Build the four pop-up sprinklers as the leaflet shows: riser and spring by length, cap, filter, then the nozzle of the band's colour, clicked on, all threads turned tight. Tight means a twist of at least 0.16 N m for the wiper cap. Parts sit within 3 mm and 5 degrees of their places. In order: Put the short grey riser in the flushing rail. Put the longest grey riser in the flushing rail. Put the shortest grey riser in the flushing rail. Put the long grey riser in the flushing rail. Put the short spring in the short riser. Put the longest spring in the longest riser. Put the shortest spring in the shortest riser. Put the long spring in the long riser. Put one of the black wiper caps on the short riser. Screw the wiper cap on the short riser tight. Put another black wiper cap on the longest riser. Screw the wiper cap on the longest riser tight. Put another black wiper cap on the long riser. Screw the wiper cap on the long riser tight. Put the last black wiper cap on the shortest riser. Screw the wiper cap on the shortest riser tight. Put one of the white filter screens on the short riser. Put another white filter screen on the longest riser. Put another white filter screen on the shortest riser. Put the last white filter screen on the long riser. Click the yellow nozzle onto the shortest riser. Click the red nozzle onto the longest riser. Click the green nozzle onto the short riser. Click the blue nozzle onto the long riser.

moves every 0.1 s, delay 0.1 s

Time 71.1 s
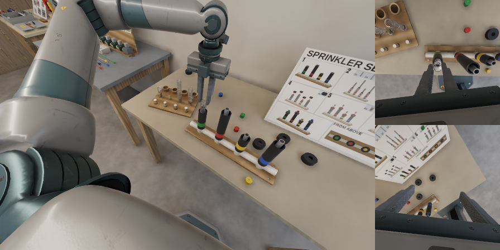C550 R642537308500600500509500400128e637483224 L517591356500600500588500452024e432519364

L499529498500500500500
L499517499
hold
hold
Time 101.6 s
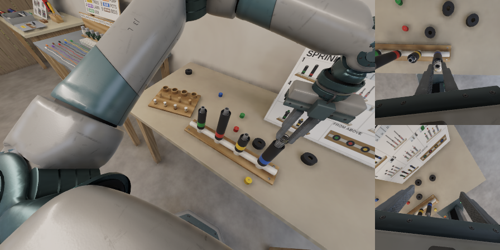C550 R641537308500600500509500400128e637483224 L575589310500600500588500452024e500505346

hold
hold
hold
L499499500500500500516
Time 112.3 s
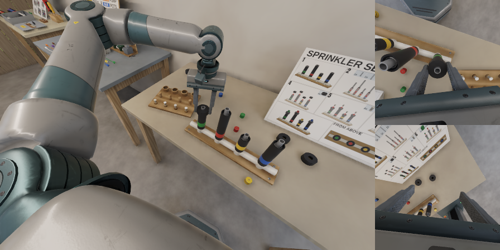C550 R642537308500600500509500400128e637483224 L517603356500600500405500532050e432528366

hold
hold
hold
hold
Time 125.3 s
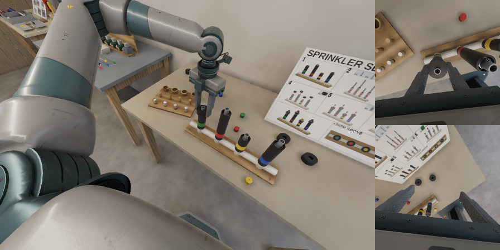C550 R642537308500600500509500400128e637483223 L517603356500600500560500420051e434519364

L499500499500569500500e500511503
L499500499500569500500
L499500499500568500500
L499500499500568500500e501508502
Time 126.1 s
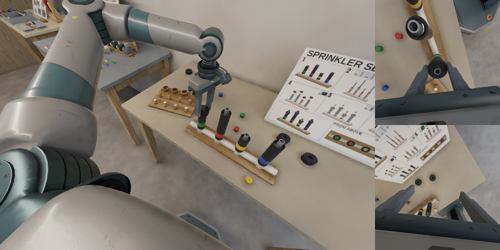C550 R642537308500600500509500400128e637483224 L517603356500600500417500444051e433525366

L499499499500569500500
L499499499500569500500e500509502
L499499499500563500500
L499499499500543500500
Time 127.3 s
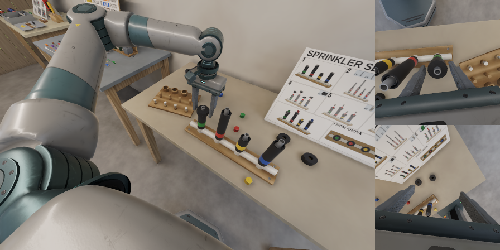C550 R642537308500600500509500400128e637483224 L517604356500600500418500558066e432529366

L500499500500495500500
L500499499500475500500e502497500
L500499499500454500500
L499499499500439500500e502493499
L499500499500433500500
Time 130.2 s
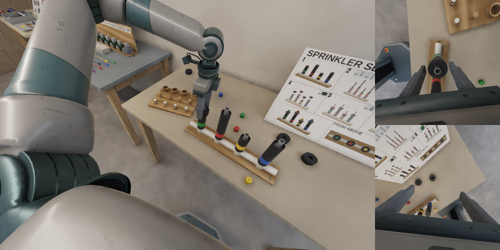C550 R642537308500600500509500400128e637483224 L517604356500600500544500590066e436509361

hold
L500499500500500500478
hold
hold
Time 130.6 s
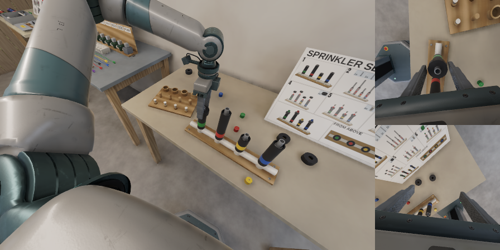C550 R642537308500600500509500400128e637483224 L517604356500600500543500591050e436509361

hold
L499499499500505499500
L499499499500524499493
L499500499500545500500e499510504
L499500499501559500500
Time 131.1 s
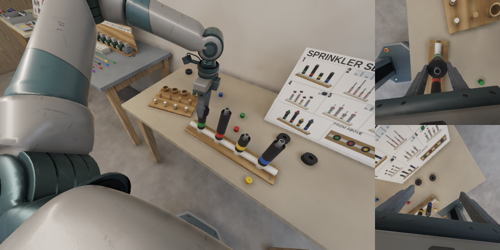C550 R642537308500600500509500400128e637483224 L517604356500600500550500587050e436510361

L499500499500564500500e499511504
L499500499500565500500
L499500499500566500500
L499500499500566499500e498511503
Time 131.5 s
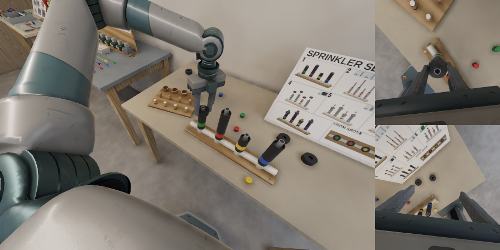C550 R642537308500600500509500400128e637483224 L517604356500600500595500532050e435513363

L499500499500566499504
L499500499500566500500
L499500499500566500500
L500500499499566500500e500512504
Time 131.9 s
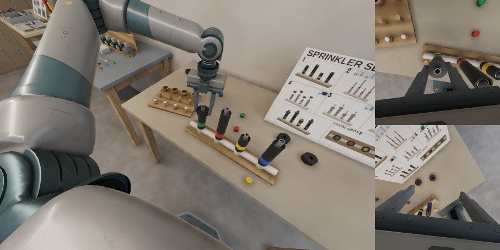C550 R642537308500600500509500400128e637483224 L517604356500600500590500456050e434517364

L500500499499566500500
L500500499500566500500e501507502
L500500499500566500500
L500500499499566500500
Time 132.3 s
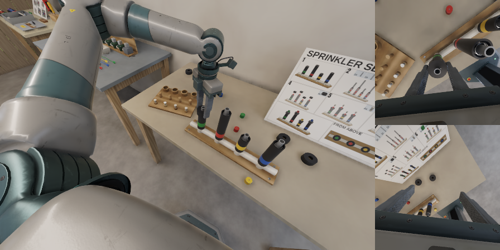C550 R642537308500600500509500400128e637483224 L517604356500600500532501405050e434521365

L499500499499565500500
L499500499499565500500e500508502
L499500499499566500500
L500500499500566500500
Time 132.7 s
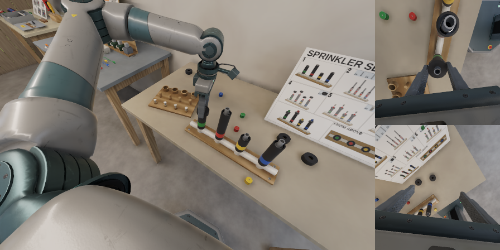C550 R642537308500600500509500400128e637483224 L517604356500600500456500410050e433523365

L500500499500566500500
L500500498500566500500e501508502
L499500498500566500500
L499500498500566500500
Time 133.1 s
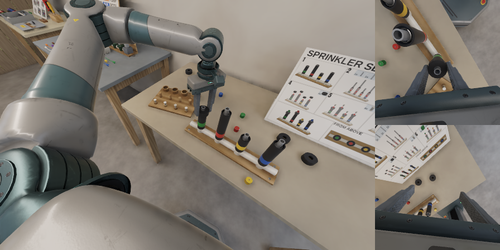C550 R642537308500600500509500400128e637483224 L517604356500600500406500467050e433526366

L499500498500563500500e502506501
L499500498500553501500
L499499498500542501500
L499499499500534501500
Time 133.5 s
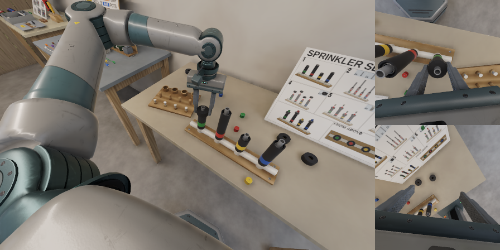C550 R642537308500600500509500400128e637483224 L517604356501600500408500540050e432528366

L499499499500532500500
L499499499500531500500
L499499499500530500500
L499499499500499500500
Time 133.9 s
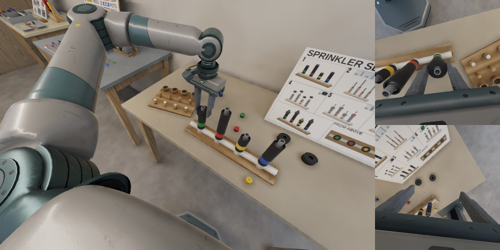C550 R642537308500600500509500400128e637483224 L517604356500600500430500572050e432530366

hold
hold
hold
hold
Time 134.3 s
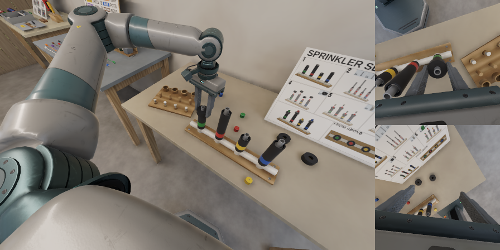C550 R642537308500600500509500400128e637483224 L517604356500600500431500572050e432530367

L499499499500499500516
hold
hold
hold
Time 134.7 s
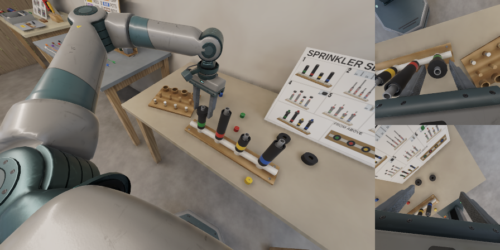C550 R642537308500600500509500400128e637483224 L517604356500600500430500572066e432530367

hold
L500490500
L500477500e500487498
L500468501e500483497
L499467503e500482496
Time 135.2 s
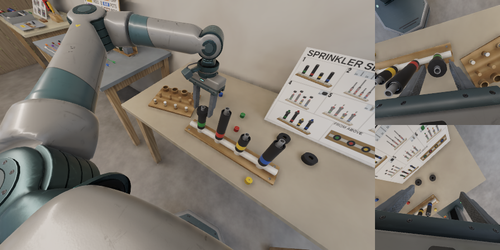C550 R642537308500600500509500400128e637483224 L517601356500600500430500571066e432529366

L499478514
L499492529
L499507545
L498518556
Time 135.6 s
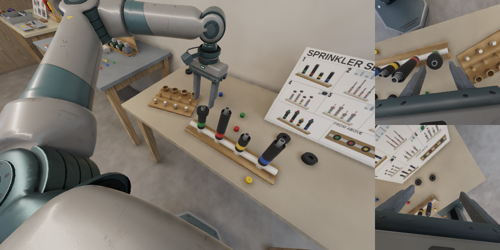C550 R642537308500600500509500400128e637483224 L517593361500600500430500572066e432524366

L498524561e504517504
L498528562
L498530562
L498532561
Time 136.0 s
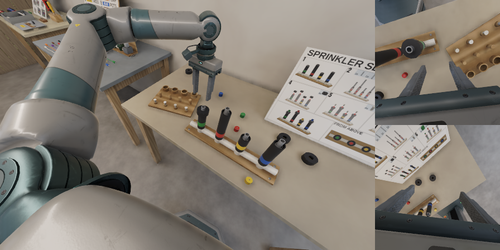C550 R642537308500600500509500400128e637483224 L517600380500600499430501571066e433530366

L498534560
L499535558e523521505
L499532550
L499527539
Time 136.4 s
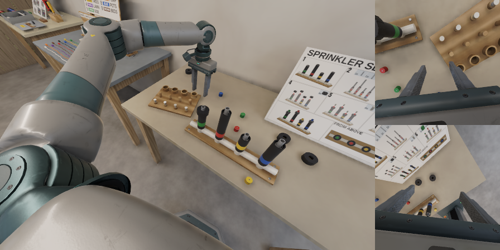C550 R642537308500600500509500400128e637483223 L517612401500600498430501571066e438538368

L499519523
L499510511
hold
hold
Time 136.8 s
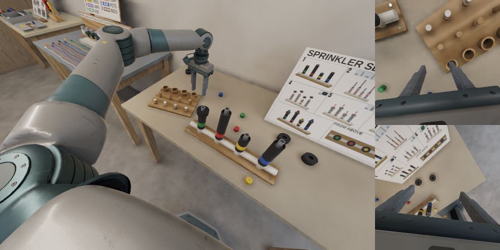C550 R642537308500600500509500400128e637483223 L516620411500600499430501571066e443542369

hold
hold
hold
L500499499
L501498499
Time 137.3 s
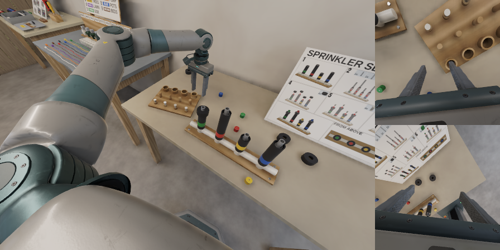C550 R642537308500600500509500400128e637483223 L516620412500600500430500571066e443542369

hold
hold
L500499499
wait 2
B501501500
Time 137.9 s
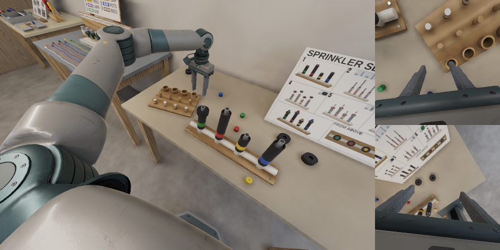C550 R642537308500600500509500400128e637483223 L517619412500600500430500571066e443542369

B506505500
B515513500
B525521499
L498503503 B534528499
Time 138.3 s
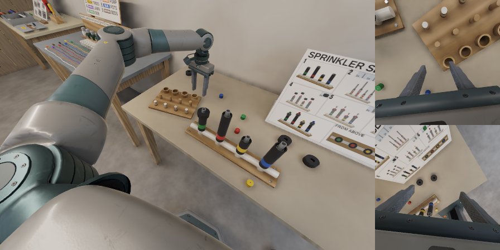C549 R642537309500600501509501400128e637483224 L517619413500600500430500572066e443543369

B541534500
B546539500
B549542499
B551542498
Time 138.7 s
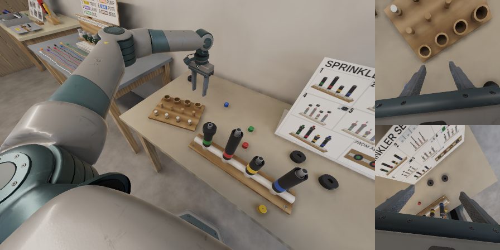C550 R642537309500600500509500400128e637483221 L517620412500600500430500571066e444543366

B551542499
B548540499
B543536499
B537531500
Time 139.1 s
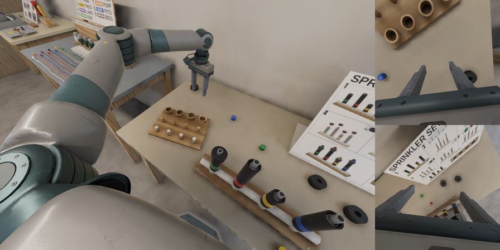C550 R642537308500600500509500400128e638483220 L517620411500600500430500571066e444542365

B529525500
B520517500
B511509500
hold
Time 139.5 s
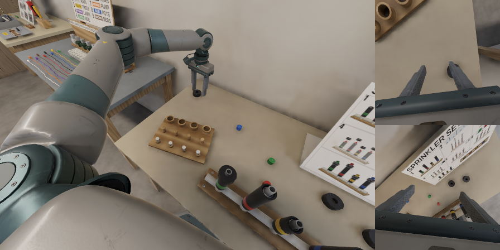C550 R641537308500600500509500400128e637483221 L517620411500600499430501571066e443542367

hold
hold
hold
hold
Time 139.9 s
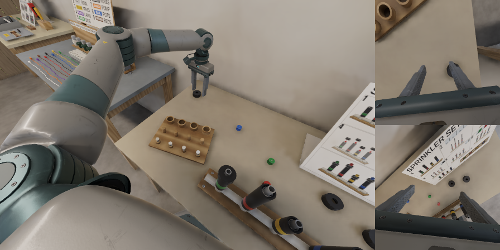C550 R641537308500600500509500400128e637483224 L517619412500600500430500571066e443542369

hold
hold
hold
L499501508500490500500
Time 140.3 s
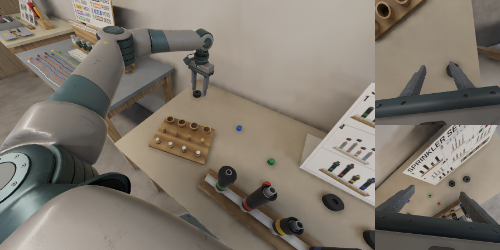C550 R642537308500600500509500400128e637483223 L517620412500600500430500571066e443542369

L498505519500480500512
L498508528500470500500
L497510532500465500500
L497511533501464500500
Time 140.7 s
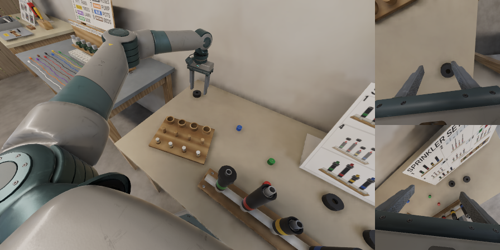C550 R642537308500600500509500400128e637483223 L517622420500600499412501548078e448545369

L497513531501464500500e528511500
L498515523501470500500e525512499
L498516515501478500500e521510500
L499511507501488500500e513507499
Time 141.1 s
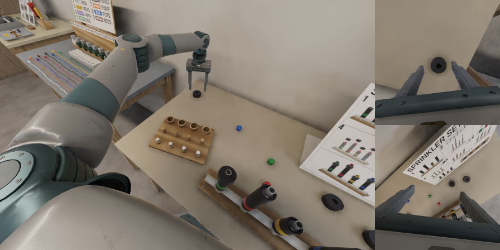C550 R642537308500600500509500400128e637483223 L516627429500600499401501513078e456548369

Le507504499
hold
hold
hold
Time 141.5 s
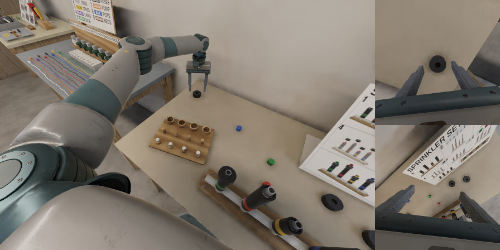C550 R641538308500600500509500400128e637483223 L516629430500600500400500508078e456550369

L500509499
L499518499
L499524499
L499522500
